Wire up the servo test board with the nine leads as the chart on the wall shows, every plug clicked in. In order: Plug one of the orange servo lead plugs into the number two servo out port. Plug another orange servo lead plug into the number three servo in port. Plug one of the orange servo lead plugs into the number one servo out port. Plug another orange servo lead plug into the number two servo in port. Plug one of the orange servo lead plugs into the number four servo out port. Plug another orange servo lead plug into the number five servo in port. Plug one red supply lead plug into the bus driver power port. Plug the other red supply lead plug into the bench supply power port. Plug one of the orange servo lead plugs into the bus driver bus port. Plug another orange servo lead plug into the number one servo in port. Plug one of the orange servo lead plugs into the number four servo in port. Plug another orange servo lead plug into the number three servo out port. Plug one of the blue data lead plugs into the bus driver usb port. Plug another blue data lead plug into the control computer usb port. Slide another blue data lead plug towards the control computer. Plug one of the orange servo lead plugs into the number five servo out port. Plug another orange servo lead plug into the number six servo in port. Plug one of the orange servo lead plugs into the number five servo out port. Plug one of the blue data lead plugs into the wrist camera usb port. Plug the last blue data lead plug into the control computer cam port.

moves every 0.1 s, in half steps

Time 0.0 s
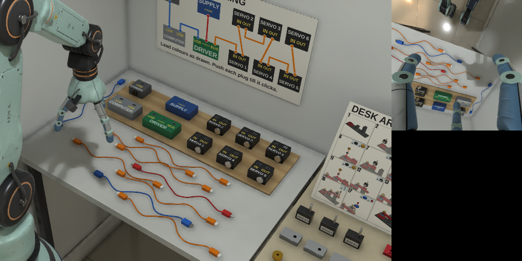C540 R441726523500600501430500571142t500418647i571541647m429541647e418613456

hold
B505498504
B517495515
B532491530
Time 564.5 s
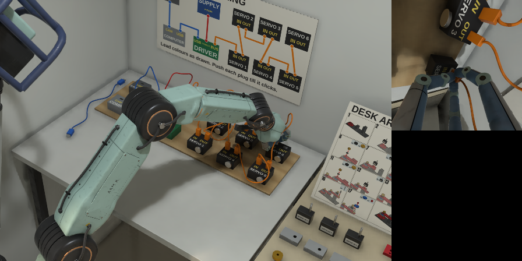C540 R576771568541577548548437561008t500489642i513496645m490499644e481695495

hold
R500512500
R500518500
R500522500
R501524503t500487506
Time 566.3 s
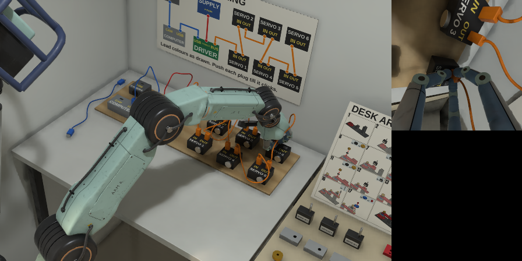C540 R577772569533584543554446565014t500480646i513494644m490497643e486700497

R500516500493498507500
R502514501485498512500
R502514501483500513500
R500516500484502511500
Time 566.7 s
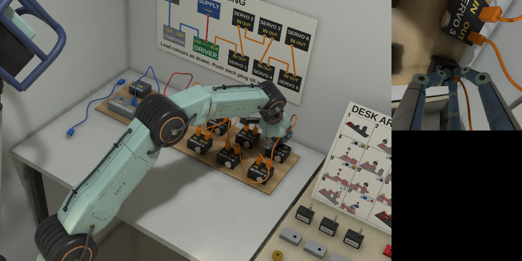C540 R577772569528589537556454569015t500479647i513494644m490496643e489704499

R501518498490500508500
R499518497494500506500
hold
hold
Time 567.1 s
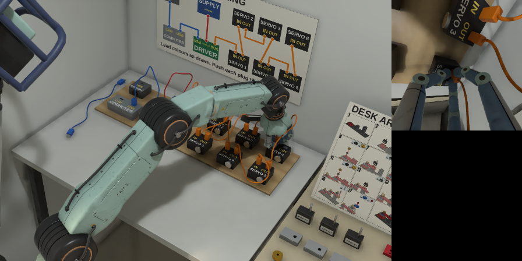C540 R577772569525591533558459570015t500479647i513494644m490496643e490707501

R499510497499500502500t500502499i472493480m526493482
R499504497t500501499i490498495m510498495
R499502497t500499500i501501500m499500500
R499500497t500497500i502502500m498502500
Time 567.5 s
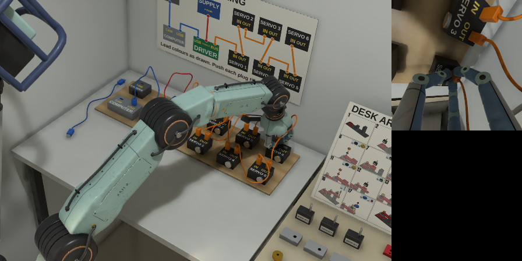C540 R577772568525591532558459570016t500480646i515493644m490497643e490707500

Rt500500501i501502500
R498498496
R494496494i499501500
R494492491
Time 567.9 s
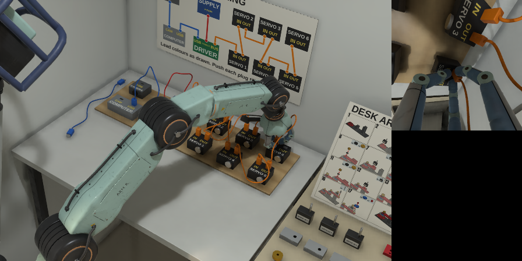C540 R577772568525591532558460571018t500479647i517495644m488498643e490706500

R489490484
R484486481
R485484486494500506500i502506501m497505502
R487486494487500511500t500501500i501510502m496508503
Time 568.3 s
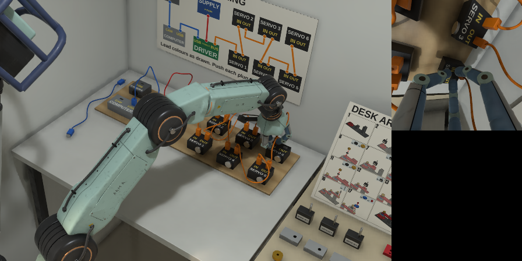C540 R574769564523592531559461571017t500480647i516496644m488499643e487702498

R487488502482500515500i501511502m496509503
R484486504481500516500t500501499i500508501
R487482506481500516500i500505501m499504501
R490478508479500515500
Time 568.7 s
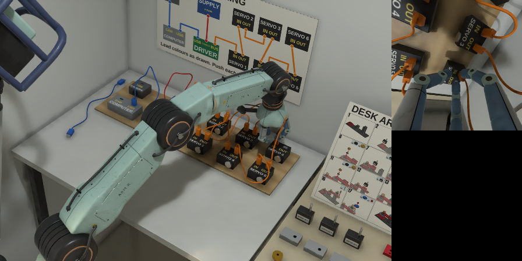C540 R570766565513598518562478575021t500481647i516508646m484508646e492711503

R494478510483500513500
R494484506488500509500i500501500
R494490499
hold
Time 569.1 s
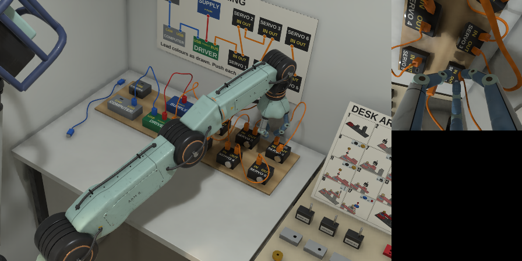C540 R569763566506599509564489576022t500481646i516509647m484509647e501730509

hold
hold
hold
hold
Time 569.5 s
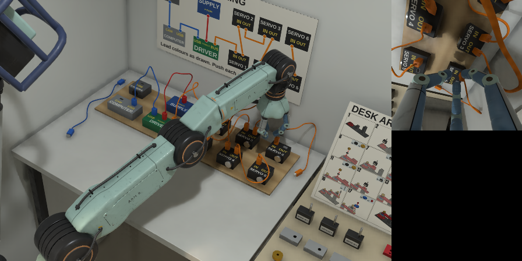C540 R569763565506599509563489577022t500481646i516509647m484509647e501730509

hold
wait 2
R503484499508506495500t500494500i505503500m494504500
R502472497512514491500
R501470491515518491500
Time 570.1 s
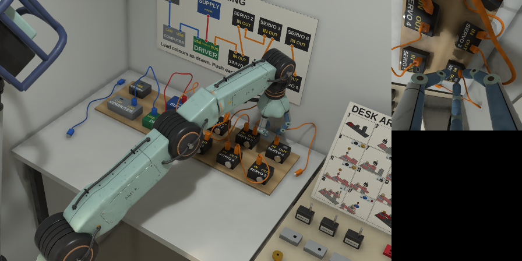C540 R569760565509599513567484573030t500477646i519511646m480511646e496718506

R504480493516520489500
R507482493516524486500
R508480491517524484500
R512484488517526484500
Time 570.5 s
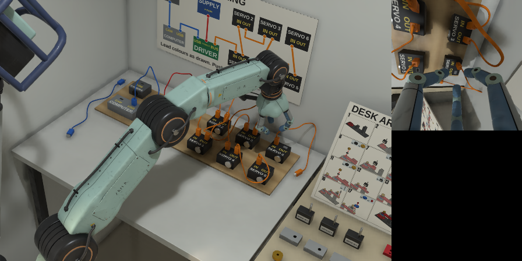C540 R571756564522595522575469558034t500475646i521512647m478513647e487703500

R514488485517526484500
R515492483515526483500
R516494482512526484500
R517498484512526484500
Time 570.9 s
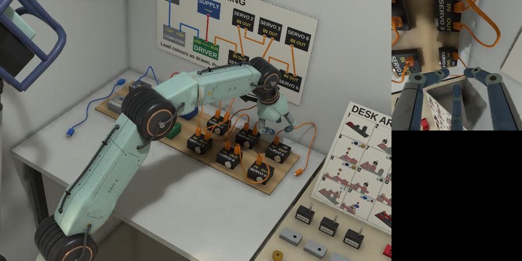C540 R575753560537589527580455539034t500475646i521512647m478513647e480695495

R518504485509528485500
R518506485508528486500
R519508484507528488500
R519510484506530490500
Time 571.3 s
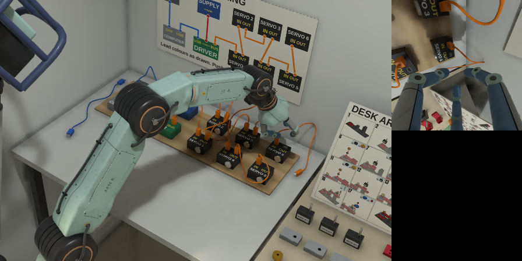C540 R579754557551583523581445518034t500475646i521512647m478513647e477692493

R519512484504530490500
R521516485504530493500
R520516486504532498500
R520516486503532502500
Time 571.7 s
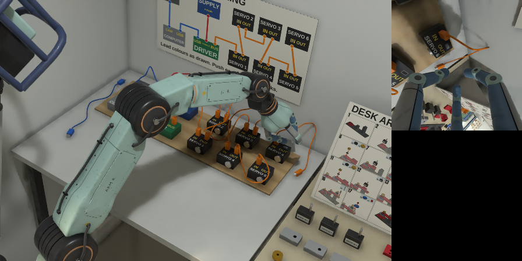C540 R584757553559580513581441497034t500475646i521512647m478513647e478693495

R518518485504530505500
R518520485505530508500
R517520487505530508500
R516520489505530510500
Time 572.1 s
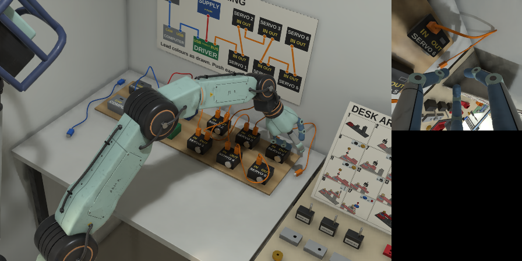C540 R588761550557582503580445476034t500475646i521512647m478513647e483698498

R515520491508528514500
R515522491511528516500
R512522491512528515500
R512520491512526515500
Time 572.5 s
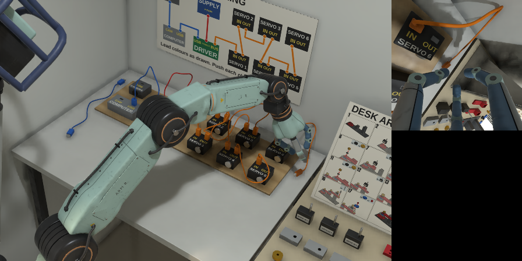C540 R590766547548588498578457456034t500475646i521512647m478513647e489705500

R511520493514526516500
R511522493516524517500
R510522492517524518500
R507522493518526516500
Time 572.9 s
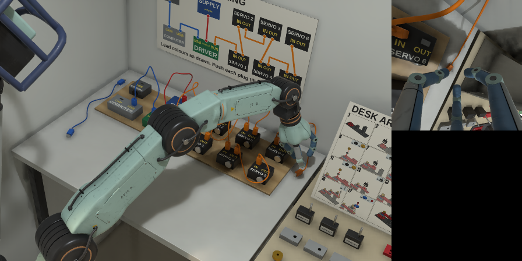C540 R592771546536593501573472437034t500475646i521512647m478513647e496712500

R506522494519526514500
R506522494519526514500
R505522496519524514500
R505526496514516508500
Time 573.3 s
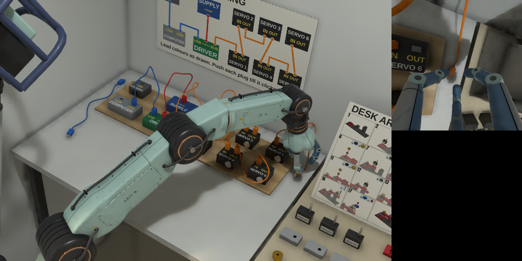C540 R593776545527596509561490422034t500475646i521512647m478513647e500716498

R504526498507506504500
R501518498502502501500
hold
hold
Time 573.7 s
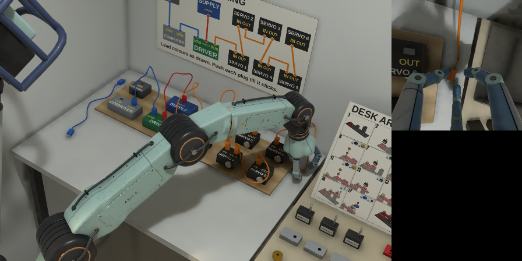C540 R594779545526596511559493419034t500475646i521512647m478513647e501717498

hold
R499508497507492504500
R496516495512488507500
R497520493510492506500
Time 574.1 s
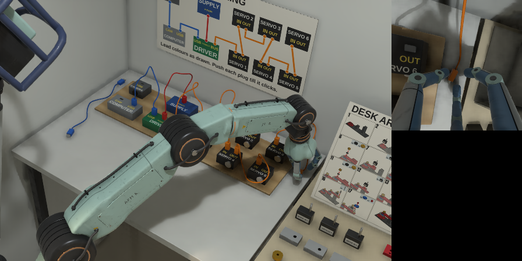C540 R593781544523596516562498422034t500475646i521512647m478513647e502716496

R498518499
R500514500
R500510500
R500510500
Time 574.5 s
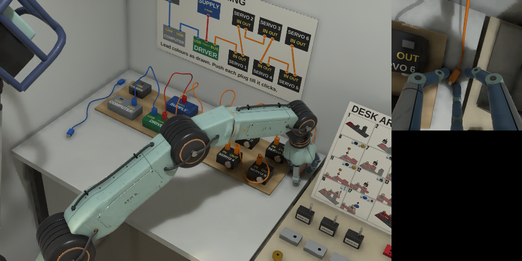C540 R593783544521596518563500423033t500475646i521512647m480512645e502716496

hold
Rm497501502
Rm496501503
Rt500504500i496498500m500499502
Rm501499502
Rt500504500i496498500m501498501
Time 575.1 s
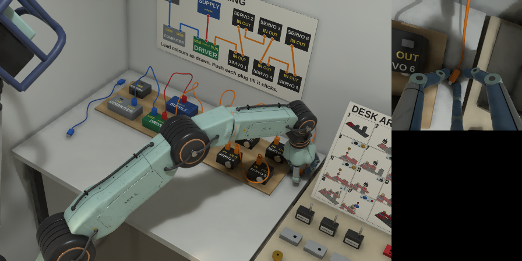C540 R593784544521596518563500423027t500478646i519511647m483511645e502716496

Rt500504500i496497500m501498501
Rt500504500i496497500m501498502
Rt500504500i496497500
Rt500504500i495498500m501499502
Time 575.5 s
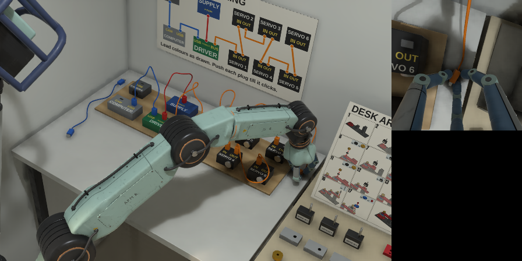C540 R593784544521596518563500423018t500482647i515508647m487508645e502716496

Rt500499500i499500500m502498501
Rt500502499i497498498m500499500
Rt500506497i494495496m503497498
Rt500510496i491493495m505496496
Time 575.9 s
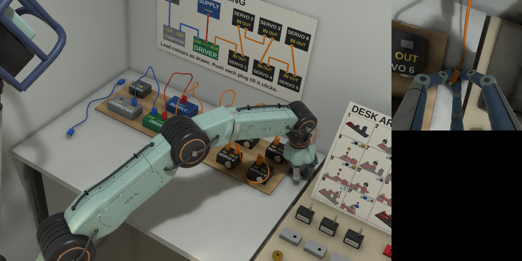C540 R593784544521596518563501423014t500482646i512508646m489507645e502716496

Rm506495496
Rt500507497i496495497m504496498
Rt500506498i501496500m500496500
Rt500505498i498496499m500497500
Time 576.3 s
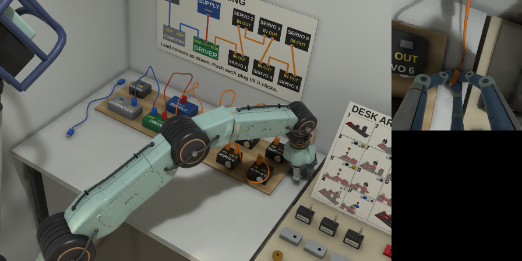C540 R593784544521596518563501423010t500483646i508507645m492507644e502716496

Ri498496498m501497499
Rt500506497i496495497m502496498
R500498500500498500500t500508496i495495496m504495497
R498478499500494500500i495494496
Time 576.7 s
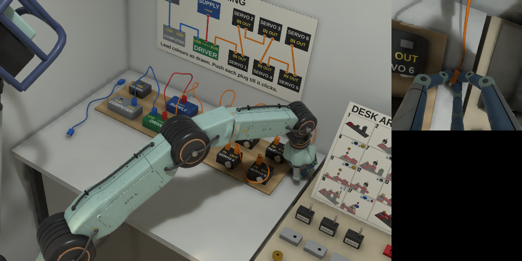C540 R593784544521596518564501423009t500483646i507507644m492507644e502716496

R497452493500488500500t500507497i497495497m502496498
R488430481500480500500t500505498i499496499m500497499
R478420468500472500500
R465430450500466500500t500506498m501497499
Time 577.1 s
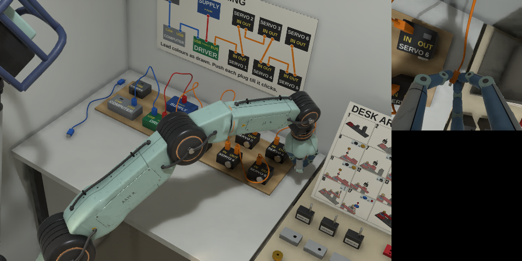C540 R590771540519596521574500433010t500483646i507507644m492507644e499710492

R456442438500466500500t500507497i497495497m502496498
R448466428499466502500t500508497i496494497m503496498
R445488424499466502500t500508496m504495497
R445510424499468502500
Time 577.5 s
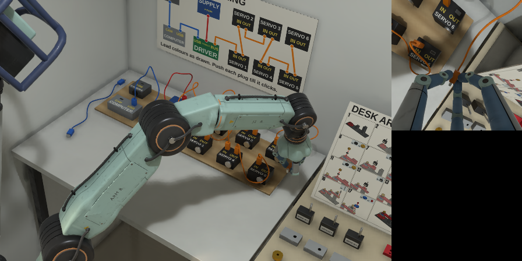C540 R579763526513596525589500454009t500483646i507507644m492507643e489696484

R446530427499468502500
R452552436499466502500m503496498
R462568447499466502500
R474572465499470502500
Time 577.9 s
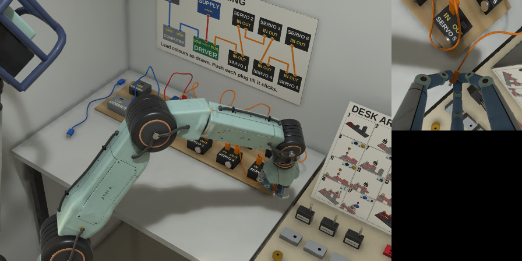C540 R569773512507596527597500478009t500483646i507507644m492507643e483690479

R485568479499476502500
R492554490500484500500t500507497i498495498m502497499
R496534495t500506498i500496499m500497500
R498516499
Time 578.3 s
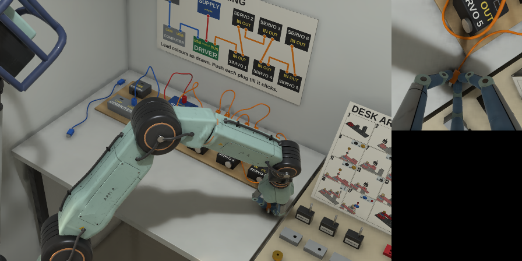C540 R566785509503596528599500490009t500483646i507507644m492507644e486692479

hold
Ri498494498m501496499
Rt500507497i497494497m503495498
Rt500506497i497495497m502496498
